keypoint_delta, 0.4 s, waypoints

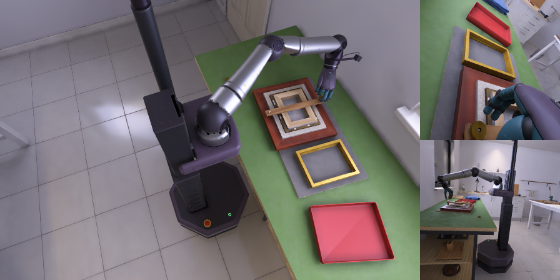R 505 1046 751, 0 100 0, -19 0 -98, 40, tips 15 19 124, 24 75 125, 6 74 125, -10 40 66, -22 39 60. Base. Camera 1989, -4 90 44, 100 4 0

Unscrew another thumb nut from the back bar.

R498527499500499494502499503t500501500m500500500r500500500l500500500 B500500500
